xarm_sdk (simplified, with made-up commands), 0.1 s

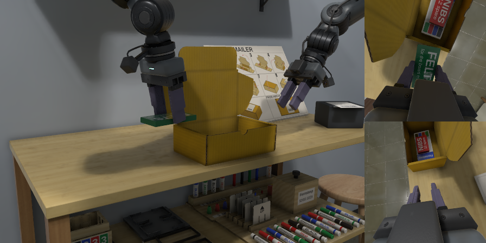R 310 -214 109, -1 62 -79, 100 0 0, 31. L 314 161 114, 5 -21 -98, -99 -15 -2, 54. Base. Camera -326 535 254, 83 -52 -21, -54 -84 0
right.set_servo_cartesian([310.2, -214.5, 108.8, -179.6, -38.2, 89.9])
right.set_gripper_position(279)
left.set_servo_cartesian([314.2, 161.0, 113.9, -178.8, -12.1, -81.7])
left.set_gripper_position(487)
base.move(0.0, 0.0, 0.0)

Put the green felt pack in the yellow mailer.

right.set_servo_cartesian([310.4, -214.7, 109.0, -179.7, -38.2, 89.9])
left.set_servo_cartesian([314.6, 101.7, 114.9, -178.8, -12.1, -84.7])
left.set_gripper_position(469)
base.move(0.1, -0.1, 0.0)
